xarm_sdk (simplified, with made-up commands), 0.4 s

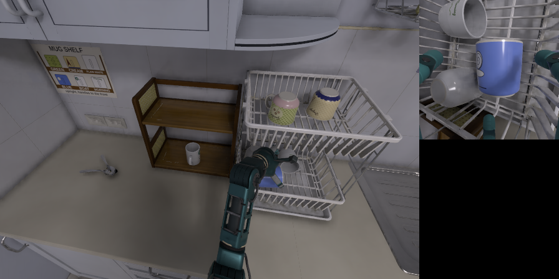R 576 -234 167, 43 -42 -80, -65 47 -60, 123, tips 0 -70 152, 60 35 153, -60 35 153. Base. Head -1 41. Camera 114 -2 725, 75 -2 -66, -2 -100 0
arm.set_servo_cartesian([576.5, -234.4, 167.3, -143.1, -4.0, -129.2])
arm.set_gripper_position(706)
arm.move_thumb(0.0, -70.1, 152.4)
arm.move_index(60.4, 34.9, 152.6)
arm.move_middle(-59.9, 34.6, 152.8)
base.move(0.0, 0.0, 0.0)
head.move(-1.3, 41.4)

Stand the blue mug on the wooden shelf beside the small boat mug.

arm.set_servo_cartesian([589.7, -238.0, 134.0, -152.5, -2.4, -131.7])
arm.set_gripper_position(709)
arm.move_thumb(0.0, -70.3, 152.3)
arm.move_index(61.0, 34.7, 152.5)
arm.move_middle(-60.2, 34.8, 152.7)
